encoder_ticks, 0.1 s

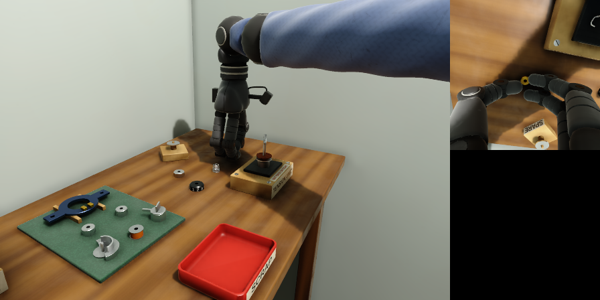R joints 34 -7 -9 58 -5 -92 -122, 925 -54 9, 0 0 -100, -75 66 0, 5, tips 0 -16 159, 15 15 161, -15 9 159. Torso joints 930. Base. Camera 287 188 289, 88 -31 -37, -33 -94 1
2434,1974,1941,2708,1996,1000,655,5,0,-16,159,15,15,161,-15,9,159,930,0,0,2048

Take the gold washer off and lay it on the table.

2431,1975,1941,2705,1994,1010,656,0,0,-13,157,15,9,158,-15,9,159,930,0,0,2048
